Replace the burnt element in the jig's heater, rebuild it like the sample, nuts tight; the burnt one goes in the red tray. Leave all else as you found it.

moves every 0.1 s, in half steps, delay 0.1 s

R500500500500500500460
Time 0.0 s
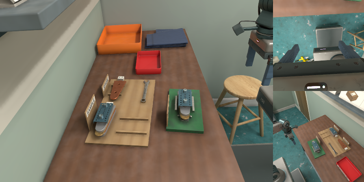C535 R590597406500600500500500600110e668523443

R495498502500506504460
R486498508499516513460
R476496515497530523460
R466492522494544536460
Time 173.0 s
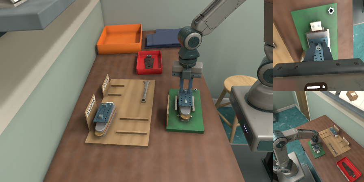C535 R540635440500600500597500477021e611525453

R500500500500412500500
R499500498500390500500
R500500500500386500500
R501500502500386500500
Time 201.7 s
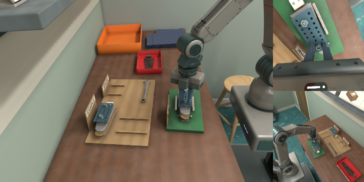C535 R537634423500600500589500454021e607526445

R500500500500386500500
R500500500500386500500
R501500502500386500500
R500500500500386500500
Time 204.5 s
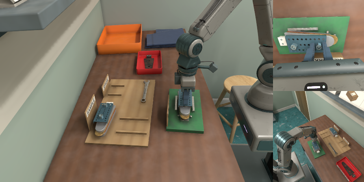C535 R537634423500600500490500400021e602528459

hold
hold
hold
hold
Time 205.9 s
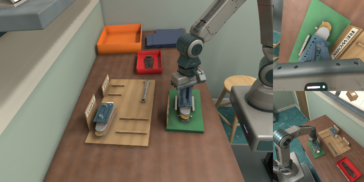C535 R537634423500600500405500469013e604527453

R498500501498614501500
R498500501499614498500
R498500501499614498500
R500500500500612500500
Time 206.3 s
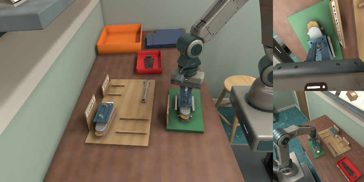C535 R537634423500600500414500550013e605527450

R500500500500612500500
R500500500500614500500
R501500502498614501500
R501500502498614501500
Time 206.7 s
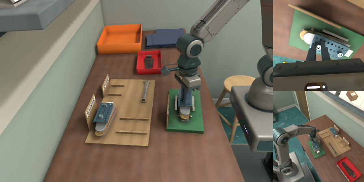C535 R537634423500600500479500598013e605526448

R501500502500614500500
R501500502500614500500
R501500502498614501500
R501500502498614501500
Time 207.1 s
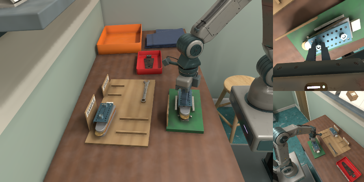C535 R537634423500600500559500581013e606526446

R501500502500612500500
R499500503500612500500
R499500503498614501500
R499500503498610501500
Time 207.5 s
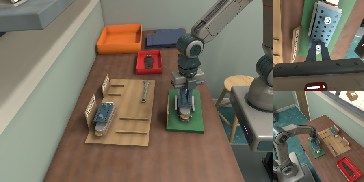C535 R537634423500600500599500511013e606526445

R501500502500592500500
R501500502500568500510
R501500502500536500508
R500500500500512500500
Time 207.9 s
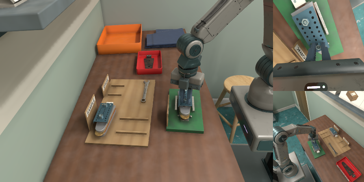C535 R537635423500600500582500443023e607526444

hold
R500500500500492500500
R500500500500452500500
R500500500500410500500
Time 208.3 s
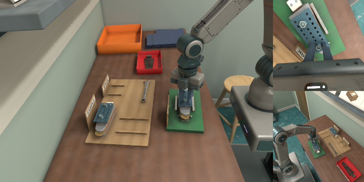C535 R537635423500600500582500443021e607526444

R500500500500390500500e497500512
R500500500500388500500
R501500502500388500500
R500500500500386500500
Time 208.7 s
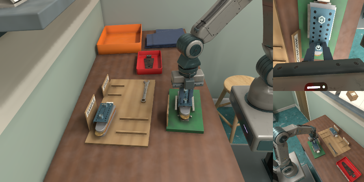C535 R537635423500600500599500513021e606526446

R500500500500386500500
R500500500500386500500
R500500500500386500500
R500500500501386502500
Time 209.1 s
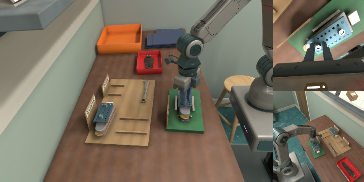C535 R537635423500600500557500582021e606526447

R500500500501386502500
R500500500500388500500
R500500500502388499500
R498500501502386499500
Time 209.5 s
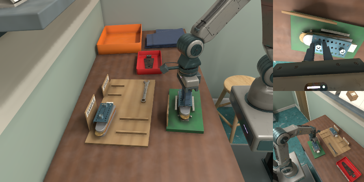C535 R537635423500600500468500595021e605526448

R500500500500386500500
R500500500500386500500
R501500502501386502500e497502517
R500498500501386502500
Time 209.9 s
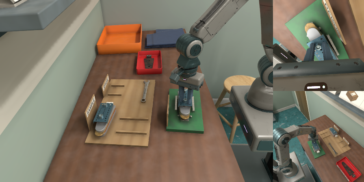C535 R537635423500600500412500548021e605527450

R500500500500388500500
R502500499500386500500
R500500500500386500500
R501500502500388500500
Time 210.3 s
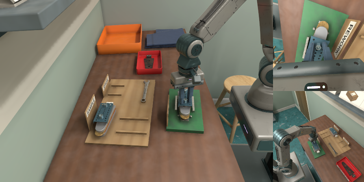C535 R537635423500600500406500467021e604527453

R500500500500388500500
R500500500501390502500
R500500500501408502500
R500500500500434500500
